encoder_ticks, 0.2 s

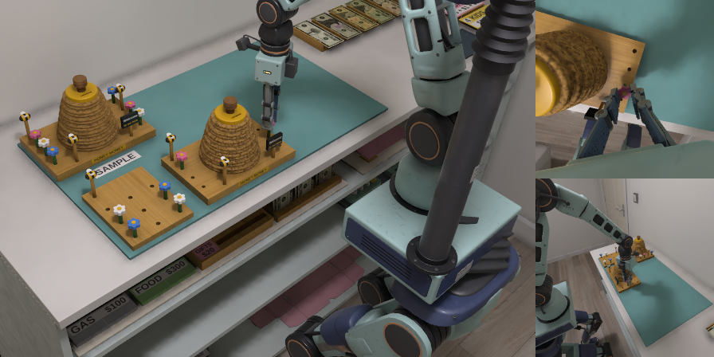R joints 7 22 12 118 -7 41 -20, 448 29 88, 0 0 -100, 49 -87 0, 22. Torso joints 314. Base. Camera -430 916 1021, 52 -53 -67, -68 -73 5
2126,2298,2190,3386,1971,2515,1824,22,314,0,0,2048

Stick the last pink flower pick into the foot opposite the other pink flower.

2125,2303,2188,3391,1969,2506,1825,13,314,0,0,2048
